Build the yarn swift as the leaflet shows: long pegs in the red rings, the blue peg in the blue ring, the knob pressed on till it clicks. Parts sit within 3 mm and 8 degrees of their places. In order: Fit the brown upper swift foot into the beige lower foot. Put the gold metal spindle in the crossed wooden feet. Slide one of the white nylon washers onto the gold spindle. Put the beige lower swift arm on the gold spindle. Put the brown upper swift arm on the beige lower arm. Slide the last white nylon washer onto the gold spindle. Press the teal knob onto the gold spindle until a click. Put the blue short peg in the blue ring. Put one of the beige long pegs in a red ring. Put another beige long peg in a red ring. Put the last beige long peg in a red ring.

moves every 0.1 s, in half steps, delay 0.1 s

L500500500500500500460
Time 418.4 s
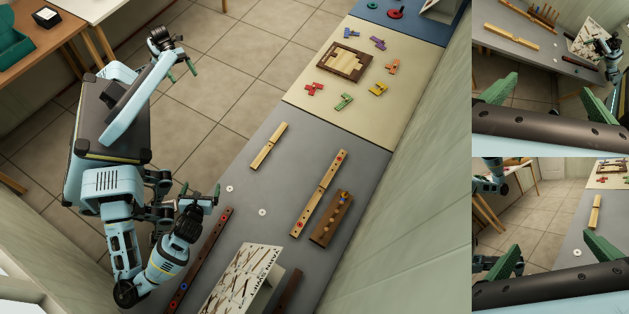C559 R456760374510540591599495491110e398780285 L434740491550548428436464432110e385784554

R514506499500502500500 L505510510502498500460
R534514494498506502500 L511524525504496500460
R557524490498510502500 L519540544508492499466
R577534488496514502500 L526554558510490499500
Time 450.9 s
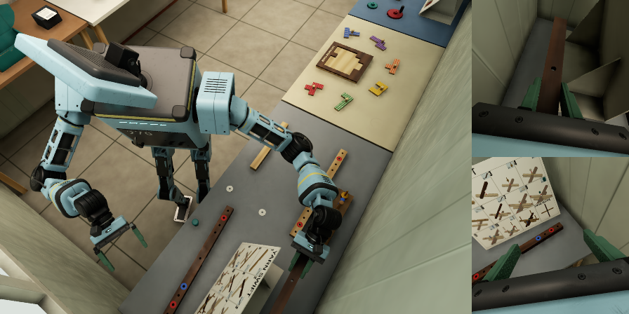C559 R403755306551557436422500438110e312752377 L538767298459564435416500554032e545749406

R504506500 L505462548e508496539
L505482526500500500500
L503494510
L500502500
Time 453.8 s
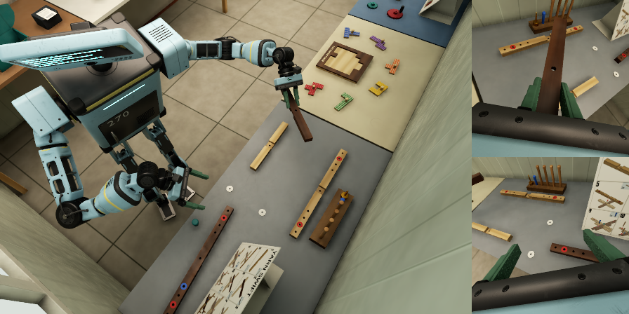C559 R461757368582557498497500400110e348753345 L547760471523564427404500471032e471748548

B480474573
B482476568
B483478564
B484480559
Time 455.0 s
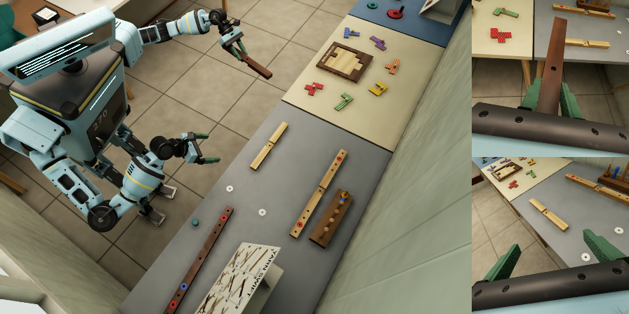C559 R464757413574557535542500409110e374753342 L496760544553564445428500431032e393748579

hold
hold
hold
hold
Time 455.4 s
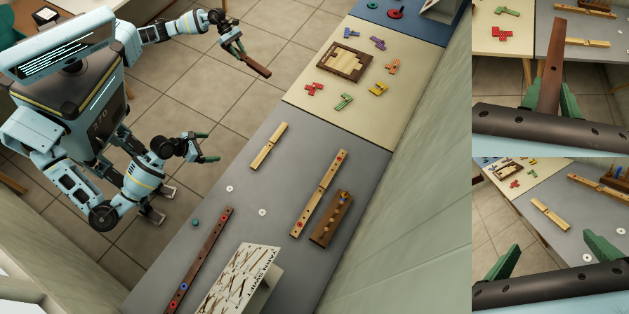C559 R464757414574557535543500410110e374753342 L495761545553565445428500431032e392748579

L508500477500494500500
L517500452500488500500
L527500429498484498500
L531500414498480498500
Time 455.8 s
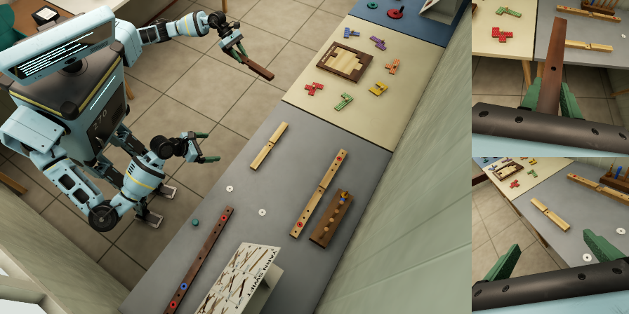C559 R464757414574557535543500410110e374753342 L498761539556565449432500426032e393748579

L534502402498478498500e544506475
L536502398500478500500e554516462
L536502398498478500500e559528446
L535502396498480498500e561538431
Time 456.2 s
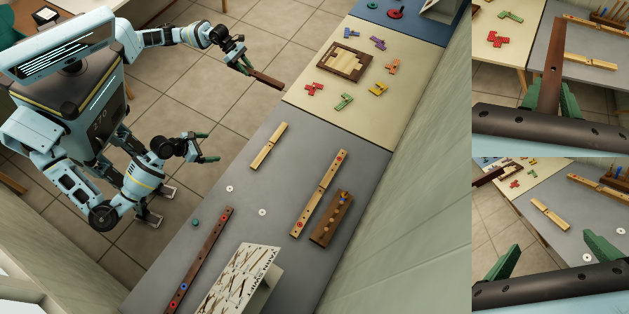C559 R464757414574557535543500410110e374753342 L506762515565565460447500415032e405751570

L535502396498482496500
L533506394500484498500
L532504398500486498500
L532512398500488498500
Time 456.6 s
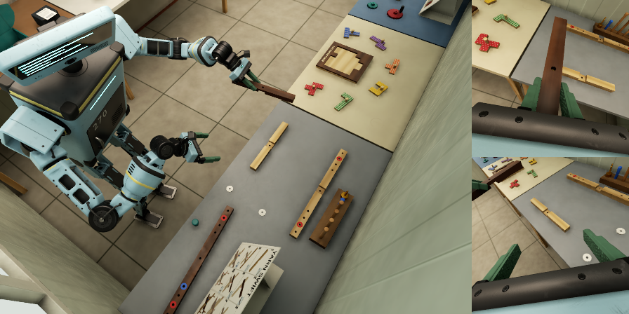C559 R464757414574557535543500410110e374753342 L513763496570564467457500410032e415757557

L534530402
L535546410500502498500
L534564424498510498500
L534578436500514498500
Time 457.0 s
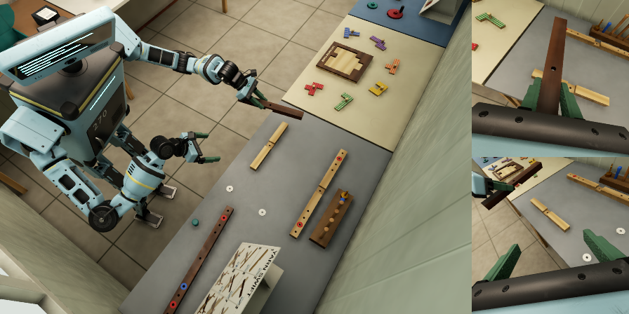C559 R464757414574557535543500410110e374753342 L521774473571563468458500409032e424763535

L533586450500518500500
L530586461500520500500
L525576473500518500500
L516558482500514498500
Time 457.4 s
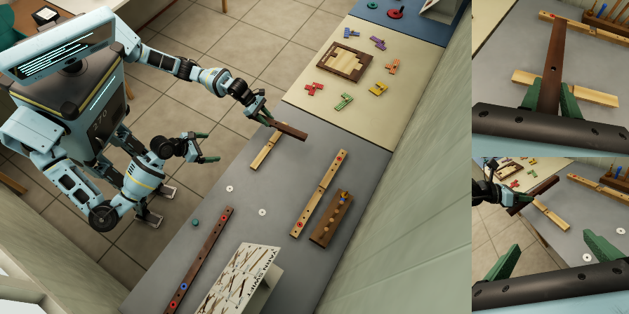C559 R464757414574557535543500410110e374753342 L527789465566563460448500415032e426763528

L510530495
hold
L500500502
hold
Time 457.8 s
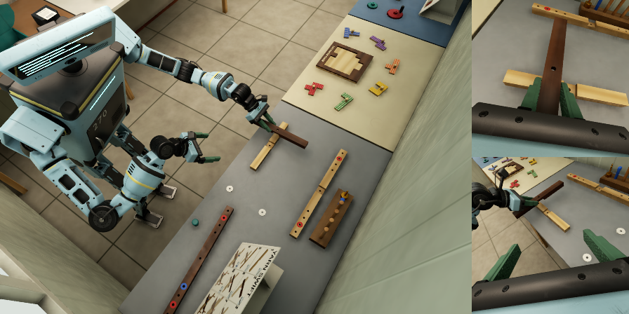C559 R464757414574557535543500410110e374753342 L529795463565563457444501417032e427763525

hold
hold
L491506489
L479514474498500502500
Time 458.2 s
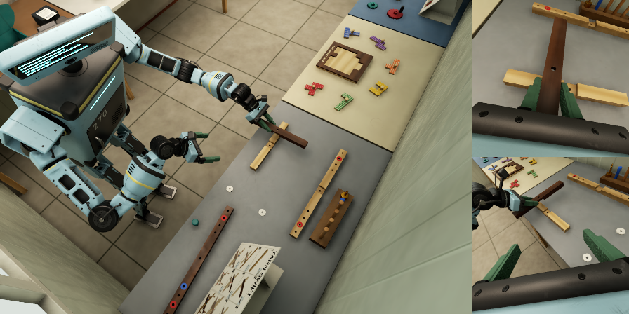C559 R464757414574557535543500410110e374753342 L529795463565563457444501417032e427763525

L470520461
L468522459
L470530463
L477530474500502500500
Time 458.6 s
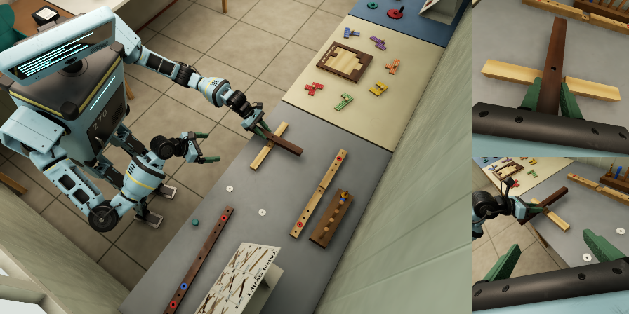C559 R464757414574557535543500410110e374753342 L522800455564563456444500417032e424767522

L486530485
L498526496
L500514500
L500504500
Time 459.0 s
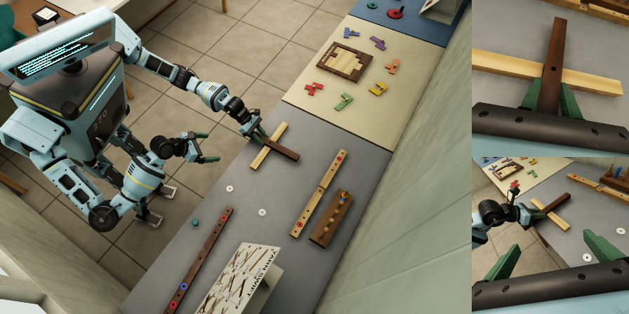C559 R464757414574557535543500410110e374753342 L520806453564563456443500418032e422769520

hold
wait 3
L500504500
L500508498
L498510498
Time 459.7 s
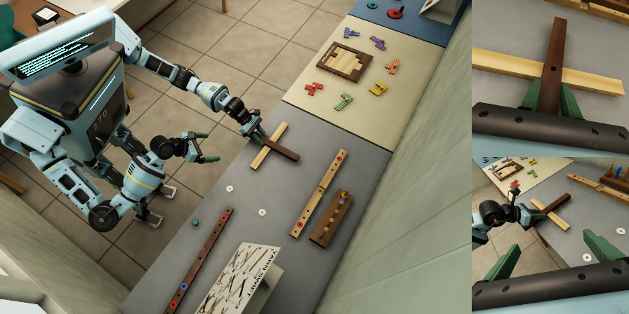C559 R464757414574557535543500410110e374753342 L520807452564563456443500418032e422769519

L500500500
L500498500
hold
hold
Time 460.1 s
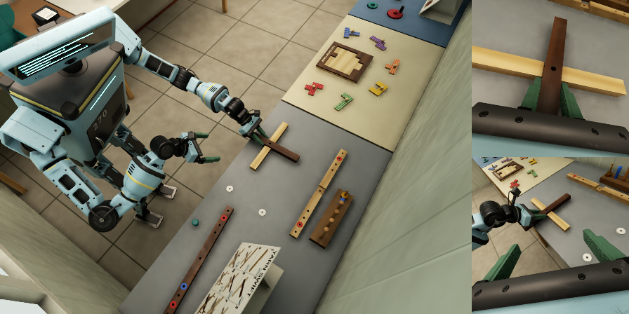C559 R464757414574557535543500410110e374753342 L520807452563564456443500418032e422769519

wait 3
L500496500
L502496502
L502502502
L500508500
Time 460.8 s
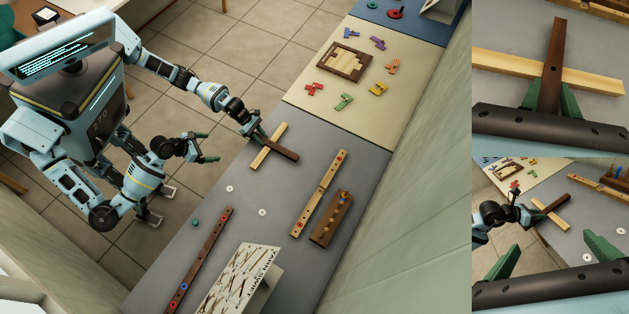C559 R464757414574557535543500410110e374753342 L520807452564563456443500418032e422769519

L500510500
L500512500
L502508500
L500508500
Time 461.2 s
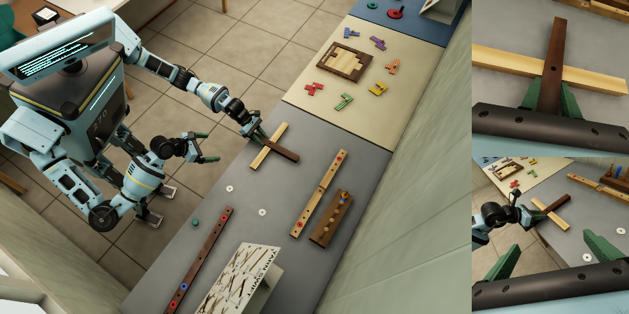C559 R464757414574557535543500410110e374753342 L520808453564563456443500418032e422769519

hold
hold
L500504500500498500516
hold
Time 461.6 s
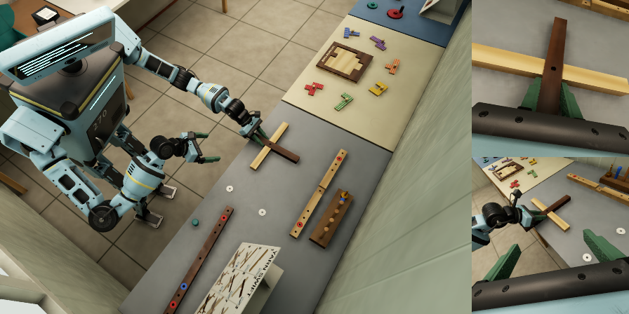C559 R464757414574557535543500410110e374753342 L520809453564564457444500417032e422769518

L500502500498500500500
hold
hold
hold
